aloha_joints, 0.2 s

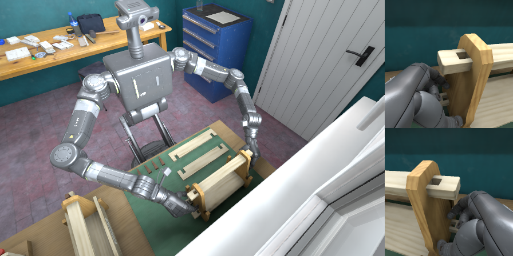R joints 72 43 -81 82 81 -29 51, 613 -114 101, 0 68 -73, 100 0 0, 25, tips 13 20 124, 15 77 125, 6 44 72, -10 41 64, -21 40 58. L joints 65 48 -70 81 89 -33 36, 612 179 101, 1 -68 -74, -100 -1 0, 35, tips 14 -14 125, 14 -83 126, 6 -44 73, -9 -40 64, -21 -40 58. Torso joints 284. Base. Camera 831 -284 880, -52 39 -75, 59 81 1
[1.133, 0.839, -1.215, 1.410, 1.546, -0.585, 0.634, 0.36, 0.014, -0.014, 0.125, 0.014, -0.083, 0.126, 0.006, -0.044, 0.073, -0.009, -0.040, 0.064, -0.021, -0.040, 0.058, 1.257, 0.752, -1.414, 1.440, 1.408, -0.498, 0.891, 0.26, 0.013, 0.020, 0.124, 0.015, 0.077, 0.125, 0.006, 0.044, 0.072, -0.010, 0.041, 0.064, -0.021, 0.040, 0.058, 0.284, 0.000, 0.000, 0.000]

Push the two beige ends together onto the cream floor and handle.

[1.122, 0.864, -1.217, 1.458, 1.530, -0.577, 0.662, 0.36, 0.015, -0.013, 0.125, 0.015, -0.080, 0.125, 0.006, -0.044, 0.072, -0.010, -0.040, 0.065, -0.021, -0.040, 0.057, 1.249, 0.772, -1.416, 1.487, 1.372, -0.494, 0.935, 0.23, 0.015, 0.020, 0.124, 0.016, 0.074, 0.125, 0.006, 0.044, 0.069, -0.010, 0.041, 0.061, -0.020, 0.040, 0.056, 0.285, 0.000, 0.000, 0.000]
